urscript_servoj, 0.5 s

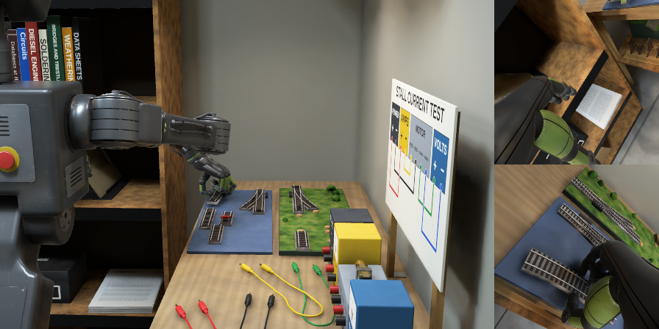R joints 74 33 -84 62 -133 99 -62, 586 -363 12, -1 0 -100, 0 -100 0, 16, tips 18 25 106, 17 68 108, 6 44 69, -10 40 61, -21 40 55. L joints 41 13 -38 118 29 -102 24, 453 29 109, -1 1 -100, -87 49 1, 96, tips 15 12 123, 21 -106 124, 4 -106 125, -12 -107 122, -28 -104 102. Torso joints 435. Base. Camera -1030 -531 509, 97 5 -24, 5 -100 0
servoj([1.2862, 0.5828, -1.4630, 1.0777, -2.3255, 1.7333, -1.0792]) # right
rq_move(213) # right
set_thumb([0.018, 0.025, 0.106]) # right
set_index([0.017, 0.068, 0.108]) # right
set_middle([0.006, 0.044, 0.069]) # right
set_ring([-0.010, 0.040, 0.061]) # right
set_little([-0.021, 0.040, 0.055]) # right
servoj([0.7167, 0.2320, -0.6584, 2.0514, 0.5121, -1.7878, 0.4163]) # left
rq_move(0) # left
set_thumb([0.015, 0.012, 0.123]) # left
set_index([0.021, -0.106, 0.124]) # left
set_middle([0.004, -0.106, 0.125]) # left
set_ring([-0.012, -0.107, 0.122]) # left
set_little([-0.028, -0.104, 0.102]) # left
set_torso([0.435])
set_base([0.000, 0.000, 0.0000])

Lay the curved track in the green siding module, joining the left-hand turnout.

servoj([1.3370, 0.7924, -1.4474, 1.3147, -2.2946, 1.7913, -1.1215]) # right
rq_move(252) # right
set_thumb([0.017, 0.028, 0.105]) # right
set_index([0.018, 0.063, 0.106]) # right
set_middle([0.006, 0.044, 0.065]) # right
set_ring([-0.010, 0.040, 0.058]) # right
set_little([-0.021, 0.040, 0.053]) # right
servoj([0.7166, 0.2317, -0.6589, 2.0531, 0.5114, -1.7889, 0.4173]) # left
set_ring([-0.013, -0.107, 0.122]) # left
